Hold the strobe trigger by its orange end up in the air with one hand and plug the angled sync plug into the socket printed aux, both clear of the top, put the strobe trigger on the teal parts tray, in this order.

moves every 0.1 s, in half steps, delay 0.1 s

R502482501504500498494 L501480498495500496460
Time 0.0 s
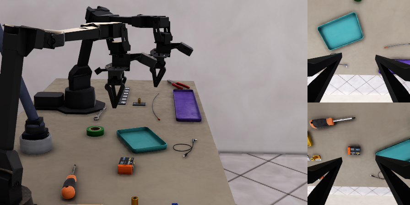C516 R473588546499600498500502600066 L504588611498600501502499600066

R501484498505496496500 L502488497498504496460
R505486494505490496500 L505500494499512494462
R507496488505478496500 L516516489499526492500
R509506482505464496500 L525534484500542487500
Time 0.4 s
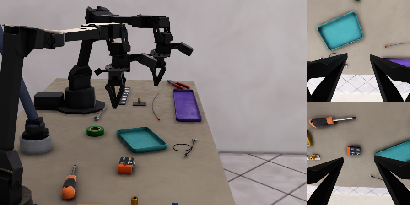C516 R473589546499600498497502600060 L504588611499600501504499600040

R514518475508448496500 L537550478502560481500
R518530469508432496500 L547560470502576477500
R521536466508422496500 L554566465505586474500
R521540466506418495500 L558570463508590473500
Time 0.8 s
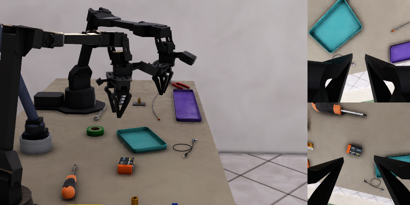C516 R475595542499600499466501594060 L511597608509600501537495593025

R521536466506418495500 L560564463510590473500
R520530467506418495500 L566552462512590471500
R521532466505418496500 L569546464513590470500
R522542467504418498500 L572544467514588471500
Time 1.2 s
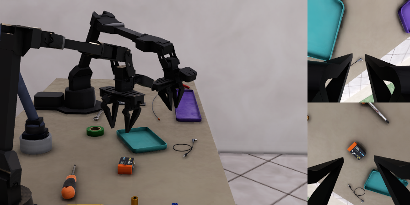C516 R478605537499600499426500567060 L520609603522598500576483562025

R520550470504424498500 L566548472516582472500
R518554473504432498500 L557556478517572478500
R514554478504442498500 L548550483513560480500
R513550482501452498500 L540544487512550484500
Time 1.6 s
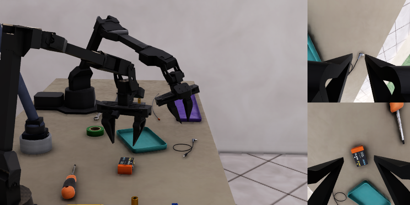C516 R480612532499600500406500534060 L528618599532595497592469525025

R510538487501466498500 L533530492508536486500
R509526492501476498500 L526516495506526489500
R508514493 L520504497503516492500
L513496500
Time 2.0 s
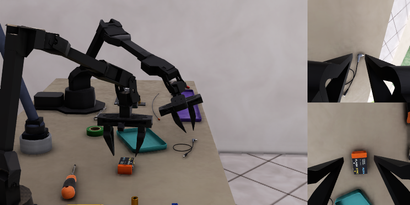C516 R481620530500600499401500510060 L533626597538592494593462499025

hold
hold
hold
R501498506504498498500 L510482490496502495500
R497504510506500499500 L511480478495504494500
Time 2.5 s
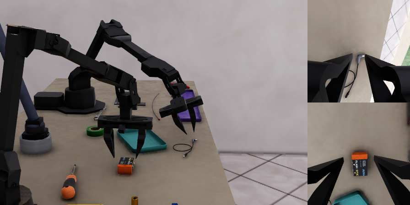C516 R481621530500600500400500509060 L533627597538592494592462497025

R497514518508500499500 L516482469495508494500
R497524520508502499500 L519484462493510492500
R496532519508500496500 L520488457494512495500
R496534515507500498500 L518492456494512495500
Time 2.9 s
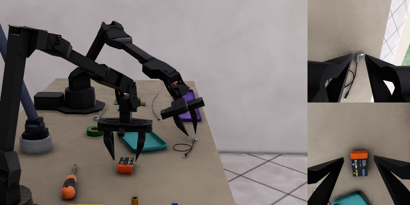C516 R481624531500600503400500509060 L535628595539592493592461494025

R496534512 L516494462
R497528508 L510498470
R498520506 L502504481498504496500
R499512504 L497506488500504497500
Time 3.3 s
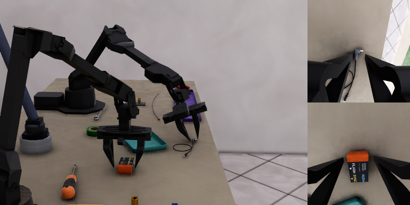C516 R481630532500600504400500510060 L536632591538592491592461491025

R499506504501498498500 L496506492
L495510494500502500500
hold
hold
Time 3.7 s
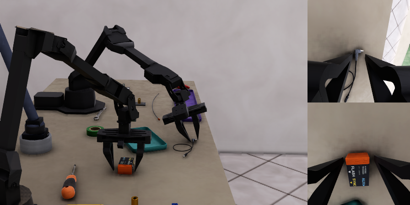C516 R481632532500600504400500510060 L536632591539592491591461490025

hold
R500494507503498500460 L500492490497500498500
R500494507503498500460 L506478489496500495500
R500494507501498498460 L505476486
R501494506501498498460 L505478486496500495496
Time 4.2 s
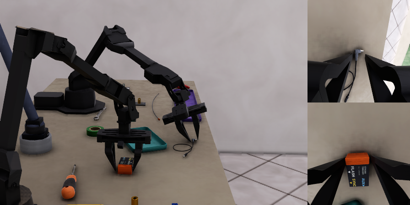C516 R481632532500600504400500509045 L536632591539592492591461490025

R501494506501498498490 L507486488
R501494506501500498490 L507494490497500498496
R501494506501500498490 L512500497
L516504502498498499495
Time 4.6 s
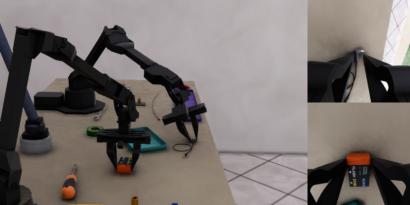C516 R480632532500600504400500509039 L536632591539592492591460490017

L518508503
L519508504498498499496
L513502502
L507496500497500498492
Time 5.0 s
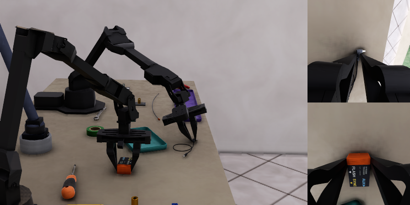C516 R480632532500600504400500509039 L536632591538592492592461490009

L506494499
hold
L503490500
hold
L503488500497498498500
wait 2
R504470511505500496500 L508456493494500495500
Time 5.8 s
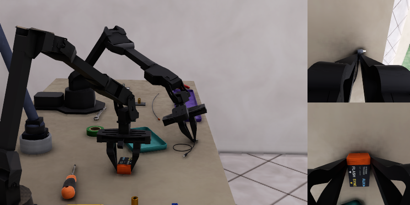C516 R480632532500600504400500509039 L536633591539592492591460490005

R508446516506500495500 L510424487492502494500
R512416517509496492500 L503390482491506496500
R525386524511490486500 L495358476486510499500
R548370533518478473500 L467340470478520509500
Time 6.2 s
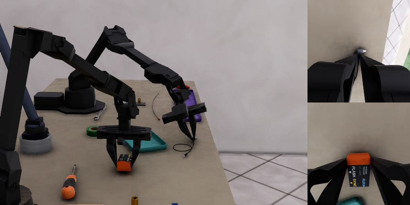C516 R481628532500600504400500509039 L535629591537593492592462489005

R573362542522466461500 L436340465470532520500
R590362553523454450500 L408344459461544528500
R600366557523450442500 L395348454450552530500
R607382560521444436500 L383362450441558528500
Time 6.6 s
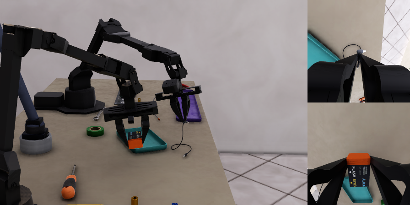C516 R490612538516598513402517489039 L525612585521594474593473475005

R612398564518442433500 L376374445433562522500
R614410565514444431500 L378388446426560515500
R612418564512448434500 L384402448426554509500
R595438556509458442500 L414424448438540506500
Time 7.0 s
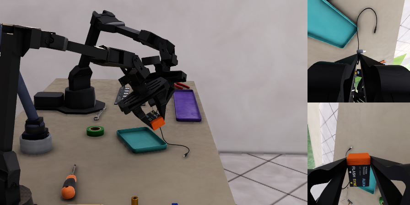C516 R505600547540587528421548462039 L505598576493582443583473451005

R576450549508468453500 L448446449454526505500
R544460541507480468500 L480460457
R518468536 L495470466484506501500
R502472527506494489500 L502478474
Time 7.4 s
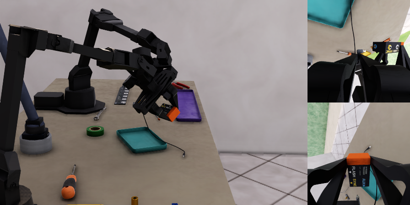C516 R515596553552577537441564451039 L497594570481567429576465446005

hold
hold
R503474512
hold
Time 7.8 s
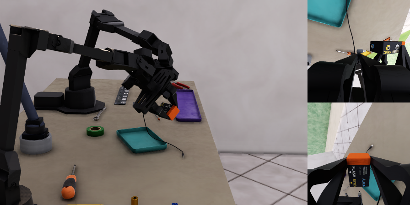C516 R515596555553576538443565450039 L497594569480567428576464446005

hold
hold
hold
hold
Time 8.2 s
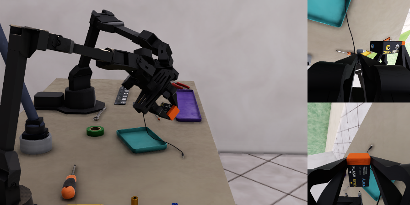C516 R515596555553576538443565450039 L497594569480567428576464446005

hold
hold
hold
hold
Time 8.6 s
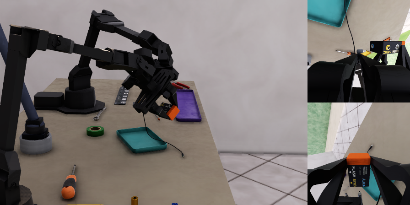C516 R515596555553576538443565450039 L497594569480567428576464446005

hold
hold
hold
L500474487
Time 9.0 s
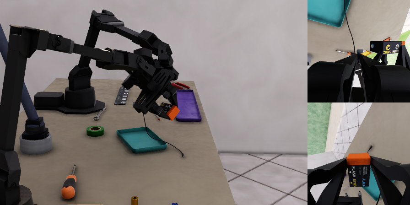C516 R515596555553576538443565450039 L497594569480567428576464446005

L500476483
L503480480492500497500
L504484478
L505486476494500495500
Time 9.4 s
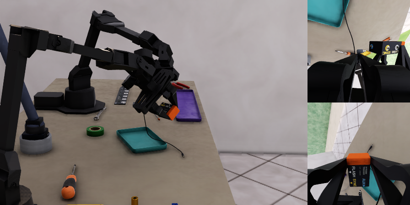C516 R515596555553576538443565450039 L498594568480566428576464446005

L506484475
L504482478
L502482481494500495500
hold
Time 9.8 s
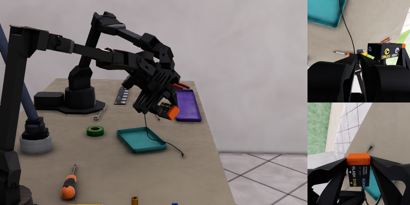C516 R515596555553576538443565450039 L499596566481566428576464446005

hold
L498476489
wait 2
L498478489
L500478487
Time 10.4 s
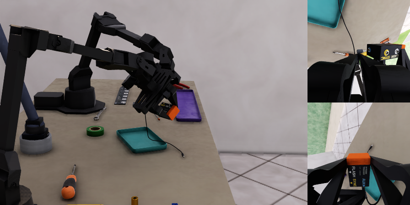C516 R515596555553576538443565450039 L499596565481566427576463447005

L501478486
L501476486495502496500
hold
hold
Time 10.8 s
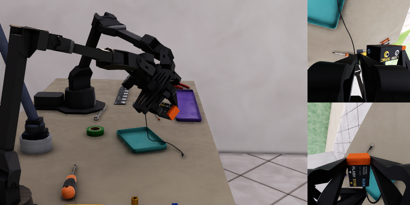C516 R515596555553576538443565450039 L499597565481566427576463447005

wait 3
L500472487
L502472484
L502472484
L504474485
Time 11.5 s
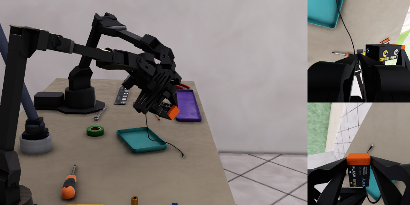C516 R515596555553576538443565450039 L500596564481566428576463447005

L507474490
L510472493495498496500
L511472496
hold
hold
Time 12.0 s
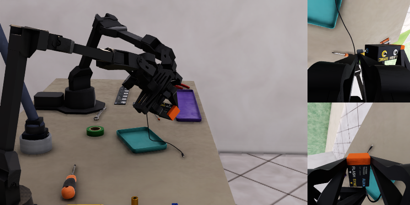C516 R515596555553576538443565450039 L500597564481567428576464446005

hold
L508472493
L504472491
hold
L503472490
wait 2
R500474513 L508472493495504496500
R498474516506498495500 L511472496495508496500
R493474522506496495500 L512470497495510496500
R487474528508494496500 L515468496496510495500
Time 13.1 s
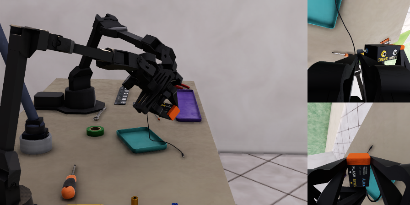C516 R515596555553576538443565450039 L501597564480567428576464445005

R480474533 L518468496495506494500
R475474536507492498500 L519468494494500495500
R474474538
L518468496492496494500
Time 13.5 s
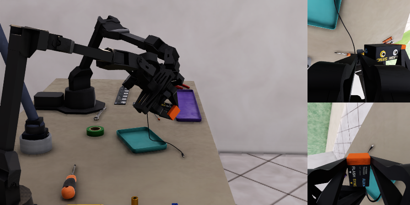C516 R515596555553576538443565450039 L501596564476567430573465441005

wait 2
R468474543507490498500 L524466495492494494500
R463474550507488498500 L528464493489494494500
R454474558510486497500 L526466492
R445476564510484497500 L522468491491492496500
R442474567
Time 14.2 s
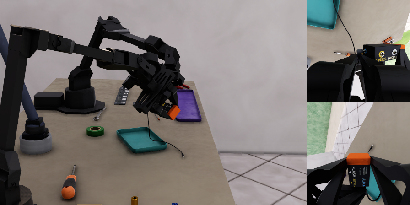C516 R515596555553576538443565450039 L501596563476567430573465442005

R441476568
R441476566
hold
hold
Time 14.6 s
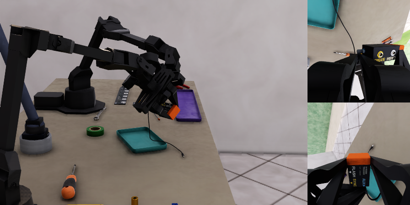C516 R515596556554575538444565450039 L502596563477567430574465442005

R460476550508488499500 L513472492492496497500
R479476534507492498500 L507476490494498498500
R492476521507496498500 L502480491496498499500
R504474511505500496500 L497482490496500499500
R510472503506502495500 L496480492496500499500
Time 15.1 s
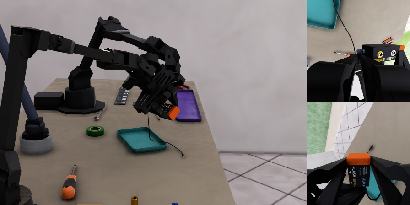C516 R515596556553576538443565449039 L501597563476567430574466442005

R516472499 L494482491
hold
hold
R509472504 L494480491
R506470509506500495500 L496478492
R504470511
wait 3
R506472509 L499482492496500499510
R506474509 L498482493496500499508
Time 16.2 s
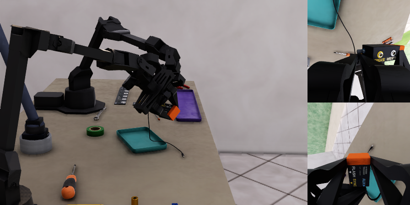C516 R515596556553576538444565449039 L502597563476567430574466442005

R506474509505500496500 L498472493494500498500
L498456496492500494500
L505444504
L516430515492496494500
L530408537498490493500
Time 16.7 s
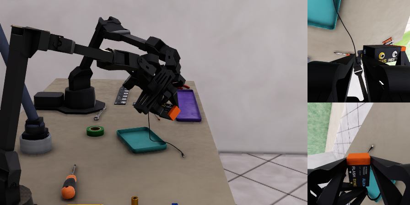C516 R516596555553576538443565449039 L501597563476567430574466442013

R503476510 L542392564503480492517
R500478513507504500500 L538404606512470494500
R494482518511512506500 L525432646520462497500
R484492528517528518500 L505466676526458499500
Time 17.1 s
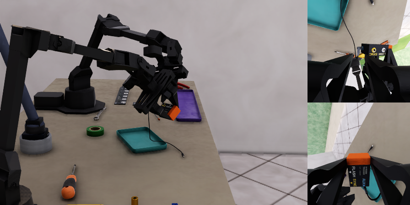C516 R516596556553576537443565450039 L505590571480570432578469446028

R471502538523544530500 L496484689527456500500
R458514549526560542500 L492490694528456499500
R450522557527574550500 L491492693527456500500
R446528562526584555500 L489494679526460499500
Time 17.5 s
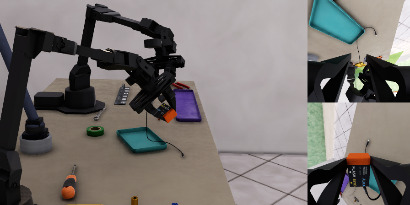C516 R512600559549581533424558470039 L505590598493581441589479460030

R443530562525590556500 L487494658523466500500
R443530562522594554500 L487492618518474499500
R443528562516596552500 L489490582511482498500
R443528562511596548500 L492486547507488498500
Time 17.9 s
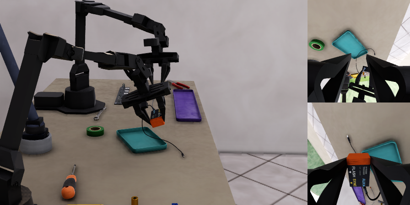C516 R503608567535591522407530520039 L504592624501588453596486476030

R443528562506594545500
R446528559503588540500
R449526554499578534500
R458520546498564526500
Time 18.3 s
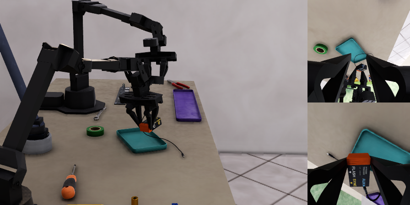C516 R495615574520597512423508563039 L503592629502590457597487479030

R468514539499550522500
R479504532500536513500
R486496525501526508500
R493486520
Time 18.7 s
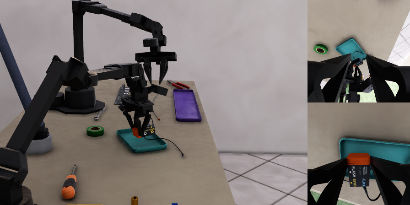C516 R488623580506600502452501588039 L503592629502590457597488479030

hold
hold
hold
hold
